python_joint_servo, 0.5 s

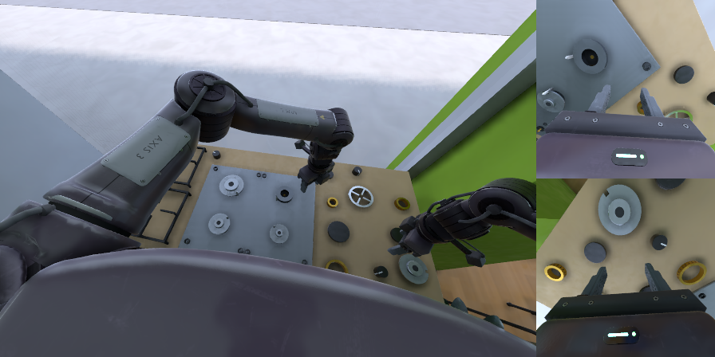R joints 94 88 -116 125 -72 -12 71, 321 -362 954, 1 1 -100, -81 59 0, 69. L joints 90 -8 -113 66 -69 9 29, 481 -87 943, 0 0 -100, 68 -73 0, 54. Torso joints 835. Base. Head 10 58. Camera 126 4 1531, 52 10 -85, 17 -98 -1
right.servo_j([1.647, 1.537, -2.019, 2.178, -1.248, -0.212, 1.240])
right.gripper.move(0.069)
left.servo_j([1.571, -0.143, -1.973, 1.155, -1.198, 0.155, 0.506])
left.gripper.move(0.054)
torso.move(0.835)
base.move(0.000, 0.000, 0.000)
head.move(0.174, 1.014)

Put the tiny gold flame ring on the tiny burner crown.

right.servo_j([1.649, 1.516, -2.017, 2.184, -1.256, -0.214, 1.267])
left.servo_j([1.572, -0.122, -1.973, 1.169, -1.192, 0.152, 0.501])
base.move(-0.005, -0.042, -0.134)
head.move(0.175, 1.014)
